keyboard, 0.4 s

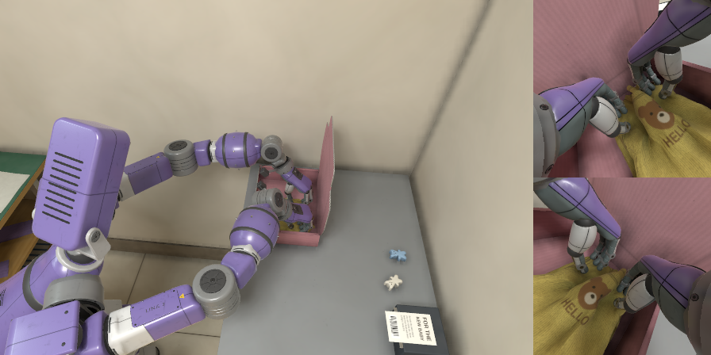R 104 974 672, -3 100 8, 97 0 25, 13, tips 15 34 124, 21 61 125, 4 63 125, -13 57 122. L 111 975 758, -4 99 -14, -95 0 30, 18, tips 15 -31 124, 21 -64 126, 4 -63 126, -12 -64 121. Base. Camera 1002, 1 74 67, 100 -1 0

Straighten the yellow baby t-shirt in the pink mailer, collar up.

R> f2 w1 middle 0 -1 0 ring 0 -1 0 L> f3 s1
